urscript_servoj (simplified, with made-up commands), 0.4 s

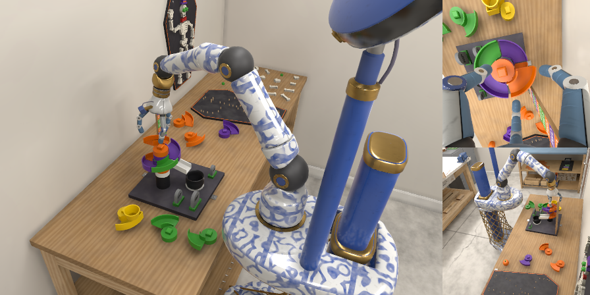R joints 11 31 -10 85 18 63 14, 572 -114 252, 10 17 -98, 75 -66 -3, 89, tips 0 -54 147, 45 26 147, -44 26 147. Torso joints 577. Base. Camera -30 819 999, 28 -75 -59, -93 -38 5
servoj([0.1944, 0.5413, -0.1668, 1.4884, 0.3148, 1.0953, 0.2412])
rq_move(96)
set_thumb([0.000, -0.054, 0.147])
set_index([0.045, 0.026, 0.147])
set_middle([-0.044, 0.026, 0.147])
set_torso([0.577])
set_base([0.000, 0.000, 0.0000])

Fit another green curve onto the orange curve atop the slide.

servoj([-0.0373, 0.3451, -0.1604, 1.8087, 0.1314, 0.9591, 0.3719])
rq_move(88)
set_thumb([0.000, -0.055, 0.147])
set_index([0.047, 0.028, 0.147])
set_middle([-0.047, 0.027, 0.147])
